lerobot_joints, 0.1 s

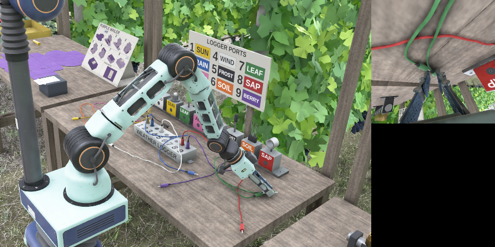R joints 12 46 1 109 -129 26 -29, 634 -213 24, 55 -45 -71, 63 78 -1, 21. Torso joints 367. Base. Camera -454 -942 922, 60 66 -45, 75 -65 5
{"j1.pos": 12.0, "j2.pos": 46.1, "j3.pos": 1.3, "j4.pos": 109.4, "j5.pos": -128.7, "j6.pos": 26.2, "j7.pos": -28.8, "grip.pos": 15, "t1.pos": 366.6, "forward.pos": 0.0, "left.pos": 0.0, "turn_left.pos": 0.0}

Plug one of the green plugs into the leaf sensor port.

{"j1.pos": 15.6, "j2.pos": 45.8, "j3.pos": 3.9, "j4.pos": 110.6, "j5.pos": -137.0, "j6.pos": 26.1, "j7.pos": -26.4, "grip.pos": 15, "t1.pos": 366.6, "forward.pos": -0.1, "left.pos": 0.1, "turn_left.pos": 0.0}
